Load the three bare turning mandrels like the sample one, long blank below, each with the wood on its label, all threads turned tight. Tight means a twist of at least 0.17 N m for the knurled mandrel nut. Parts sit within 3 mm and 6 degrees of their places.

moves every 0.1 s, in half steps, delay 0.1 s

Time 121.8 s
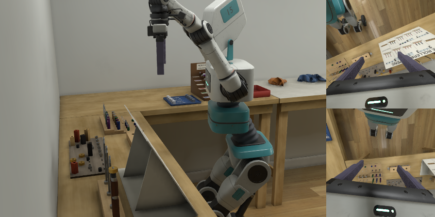C514 R495561721500600500500500400128e535522778 L493553606500600500500500400128e536522656

hold
R500496500 L500496500
R500484500e500484500 L500484500e500484500
R500470500e500466500 L500470500e499466502
R500456500e500458500 L500456500e500458500
R500448500e500460496 L500446500e507456486
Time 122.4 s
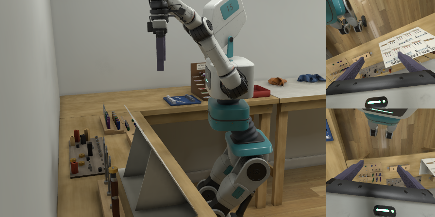C514 R495555721500600500500500400128e535516778 L493547606500600500500500400128e536516656

R500450500e500460496 L500450500e510454485
R501458498e501460498 L501458498e504458496
R500462500e500460500 L500462500e498460504
R500460500e499460502 L499462502e498460504
R500460500e499460502 L500462500e498460504
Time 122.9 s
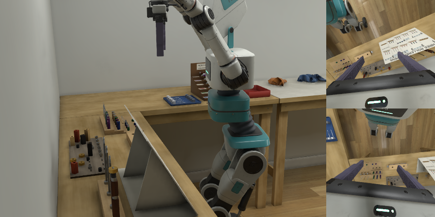C514 R495542721500600500500500400128e535505777 L493535606500600500500500400128e537504654

R500460500e500460500 L500460500e500460500
R500464500e501460503 L500462500e496462503
R500472500e501458507 L500470500e494462512
R499486502e501472507 L500486500e494474512
hold
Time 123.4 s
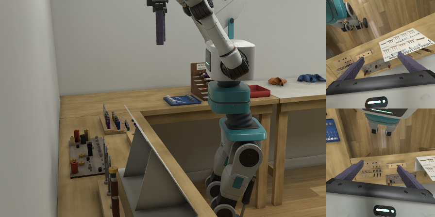C514 R495534721500600500500500400128e535494778 L493526606500600500500500400128e536495656

hold
hold
R501498498
hold
B500500503
B500500508
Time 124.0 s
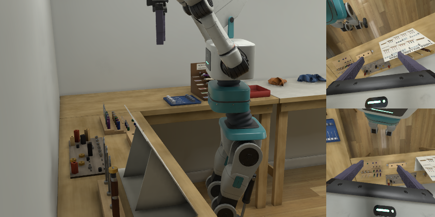C514 R495534721500600500500500400128e535495778 L493526606500600500500500400128e536495656

B500500516
B500500523
L501500498 B500500530
B500500537
R501500498 L501500498 B500500543
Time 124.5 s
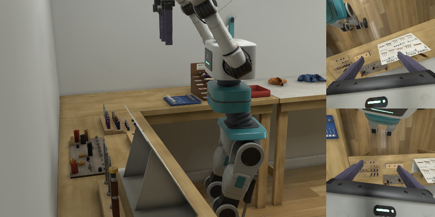C514 R496534714500600500509500400128e531495773 L503526599500600500508500400128e543495652

B500500549
L503500499 B500500555
B500500560
B500500565
B500500569
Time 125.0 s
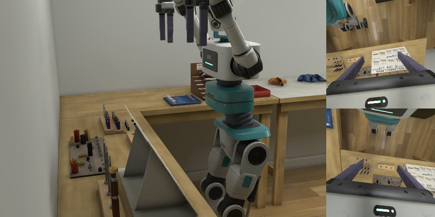C514 R501534695500600500529500404128e522495759 L532526584500600500529500404128e561495644

B500500573
R501500498 B500500576
B500500579
B500500581
L503498499 B500500582
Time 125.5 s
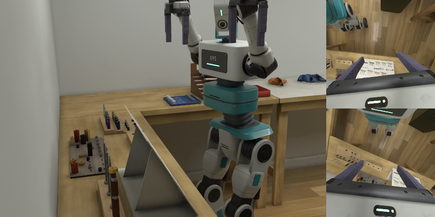C514 R514534671500600500555500416128e516495738 L575526574500600500555500416128e586495639

B500500583
B500500584
B500500583
B500500582
B500500580
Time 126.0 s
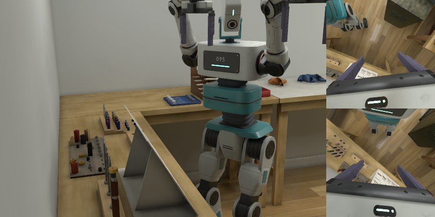C514 R536534651500600500578500438128e516495715 L625526577500600500578500438128e614495643

B500500578
B500500575
B500500571
L497500501 B500500567
B500500563
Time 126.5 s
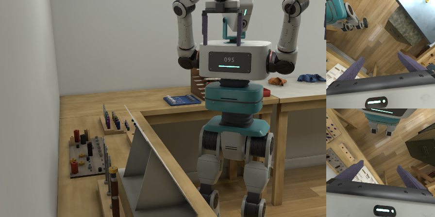C514 R560534639500600500593500463128e523495696 L666526594500600500593500463128e637495654

L498500499 B500500558
B500500552
R498500499 B500500546
B500500540
B500500534
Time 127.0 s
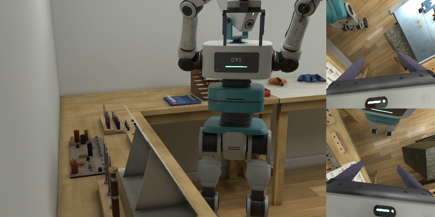C514 R578534635500600500598500482128e530495684 L691526612500600500598500482128e650495664

L498500499 B500500527
B500500520
R497500501 B500500513
L496500498 B500500506
B503500501
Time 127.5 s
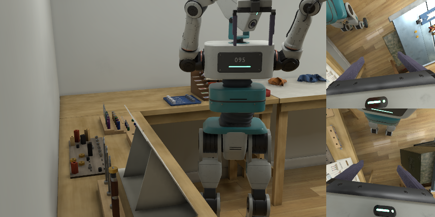C514 R586534635500600500600500491128e533495680 L700526621500600500600500490128e654495668

B509500500
B517500500
B525500500
B532500500
B539500500
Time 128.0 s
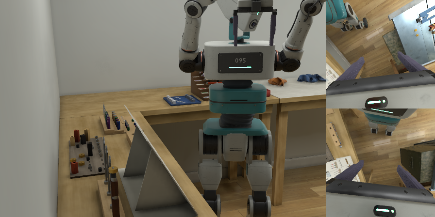C514 R585534626500600500600500491128e532495670 L699526613500600500600500490128e653495658

L501500498 B545500500
B551500500
B556500500
B560500499
B564500499
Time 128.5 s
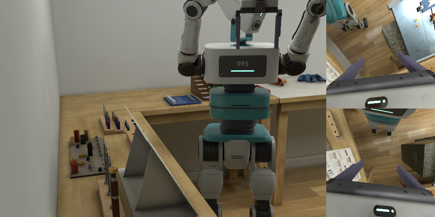C514 R582534599500600500600500490128e529495641 L697526585500600500600500490128e650495629

B567500500
B569500500
B570500500
B571500500
B570500500
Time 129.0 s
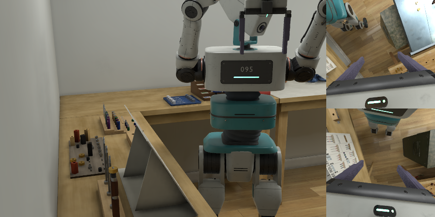C514 R578534562500600500600500490128e525495603 L693526548500600500600500490128e647495591

B569500499
B567500499
B564500500
B560500500
B556500500
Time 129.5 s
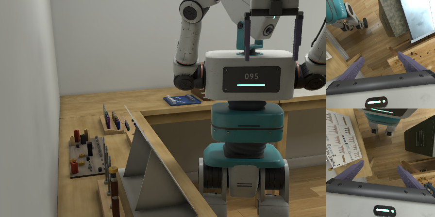C514 R575534525500600500600500490128e522495567 L689526511500600500600500490128e643495555

B551500500
B545500500
B539500500
B532500500
B525500500
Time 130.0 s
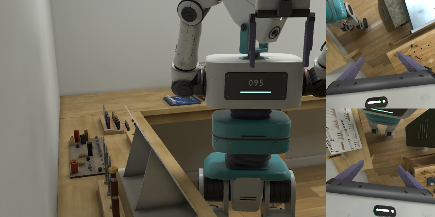C514 R572534499500600500600500490128e519495544 L686526485500600500600500490128e641495532

B517500500
B510500500
B504500498
B501500493
B502500484
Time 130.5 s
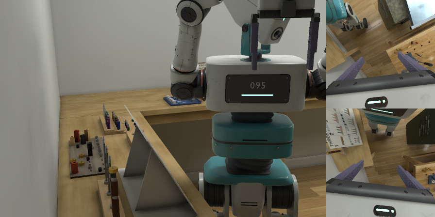C514 R571534493500600500599500490128e518495539 L685526478500600500599500490128e640495526

B504500474
R497500496 L497500496 B507500465
B508499457
R498500499 L496500498 B509499449
R497500501 B510500442
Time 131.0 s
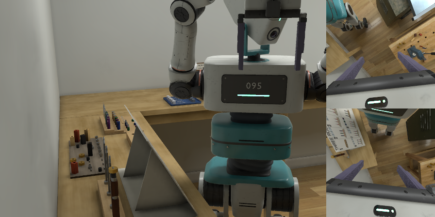C514 R559534491500600500597500477128e512495544 L671526462500600500597500477128e630495514

B512500436
B513499430
L499500497 B513499426
B513499423
R499500502 L499500502 B513499421
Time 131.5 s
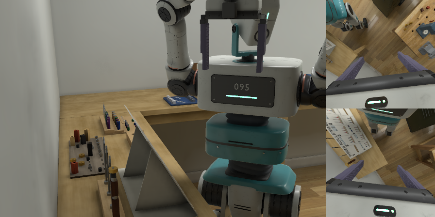C514 R533534492500600500588500453128e501495556 L633526435500600500588500453128e607495495

B514499419
B514499419
B514499421
B513499424
B513499427
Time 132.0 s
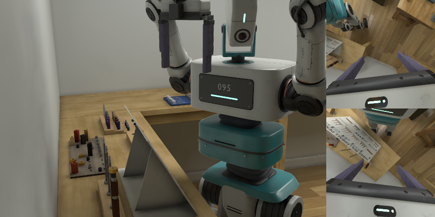C514 R505534502500600500570500429128e493495572 L583526417500600500570500428128e576495482

B512499432
B511499437
B510500443
B508500451
R503500499 L503500499 B507500459
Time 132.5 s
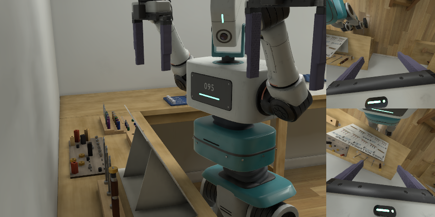C514 R485534515500600500551500414128e491495586 L540526414500600500550500414128e551495479

B506500468
B504500476
R501500498 L503500499 B502500486
hold
hold
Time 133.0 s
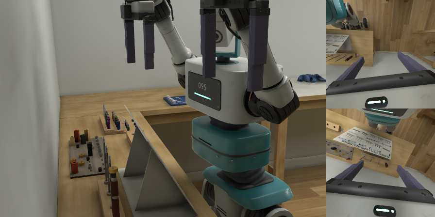C514 R478534521500600500542500409128e491495590 L524526416500600500542500409128e542495479

L501500498
hold
R500500500 L500500500
hold
hold
hold
